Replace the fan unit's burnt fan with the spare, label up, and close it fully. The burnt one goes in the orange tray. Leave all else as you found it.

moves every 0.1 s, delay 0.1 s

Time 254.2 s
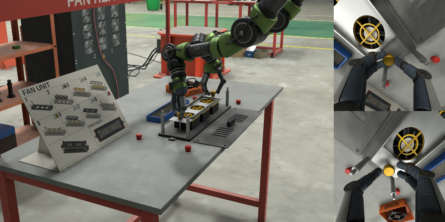C520 R550649725499600499409499458033t500474645i512525647m488525647e613564695 L511649648501600502519502402015t500517644i512485646m488486645e571564614

R502499500501433500500 L501498499499569502500
R502499500501434500500 L501498499499568502500
R502499500501434500500 L501498500499568502500
R501499499501434500500 L501498500500568502500
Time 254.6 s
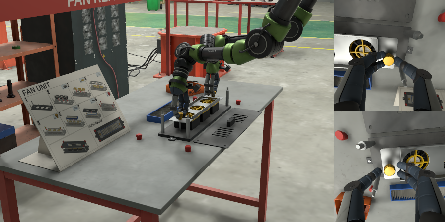C520 R550649725500600499464499407033t500474645i512525647m488525647e625572689 L511649648502600501444502417015t500517644i512485646m488486645e583572608

R501499499501434501500 L501498499500569502500
R501499499500434501500 L502498499501569502500
R501499500500434501500 L502498499501568502500
R501499500500438502500 L501498499501563503500
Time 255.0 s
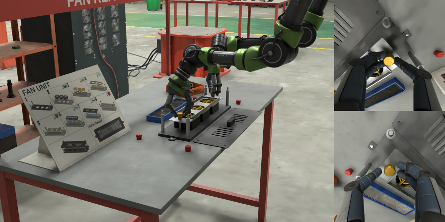C520 R550649725502600499538499408033t500474645i512525647m488525647e638578686 L511649649502600500402502480015t500517644i512485646m488486645e593578599

R501499500500447502500 L501498499501555503500
R500499500500461502500 L501497499501540503500
R500498500500478502500 L500497499501523502500
hold
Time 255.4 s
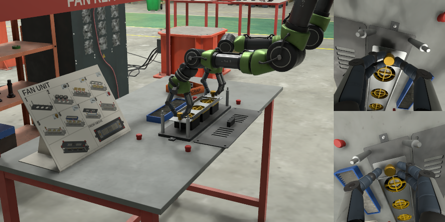C520 R550649725501600500583499444033t500474645i512525647m488525647e645580686 L511649649501600500407501538015t500517644i512485646m488486645e597580593

R501499499
L500497499501501501500
hold
hold
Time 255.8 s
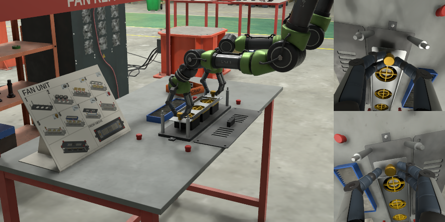C520 R550649725500600500585500447033t500474645i512525647m488525647e646580686 L511649649501600500410501543015t500517644i512485646m488486645e598580593

hold
hold
hold
R502499498
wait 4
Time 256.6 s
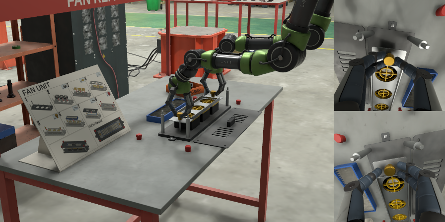C520 R550649725500600500585500447033t500474645i512525647m488525647e646580685 L511649649501600500410501543015t500517644i512485646m488486645e598580593

R501499500500503500500t500508500i500495500m500495500 L500497499500495501500t500489496i500509497m500508497
R501498500500509500500t500510500 L500497499500488501500t500501500i500501500m500501500
R501499499500522500500t500505500i500495500m500495500 L500497498500473501500t500501500i500499500m500499500
R501499499500536500500t500504500i500495500m500495500 L500498498500458501500t500502500i500497500m500497500
R502500499500549500500t500499500i500495500m500495500 L500498498500445501500t500503500i500496500m500496500
